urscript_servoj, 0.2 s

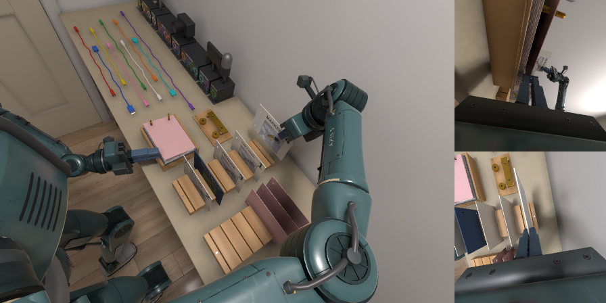R joints 86 23 -87 54 -78 77 -54, 618 -124 184, 3 33 -94, 99 -12 -1, 1. L joints -8 46 -61 116 80 43 -148, 335 93 71, 89 -45 2, 0 5 100, 7. Torso joints 433. Base. Camera 209 -249 665, 43 31 -85, 74 -65 14
servoj([1.4995, 0.3942, -1.5231, 0.9371, -1.3619, 1.3481, -0.9398]) # right
rq_move(253) # right
servoj([-0.1335, 0.7946, -1.0663, 2.0195, 1.4027, 0.7450, -2.5871]) # left
rq_move(240) # left
set_torso([0.433])
set_base([0.000, 0.000, 0.0000])

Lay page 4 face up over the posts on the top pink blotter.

servoj([1.5797, 0.3914, -1.5302, 0.9468, -1.3059, 1.4246, -0.9034]) # right
rq_move(255) # right
servoj([-0.1325, 0.7759, -1.0926, 1.9986, 1.3129, 0.7931, -2.5586]) # left
rq_move(236) # left
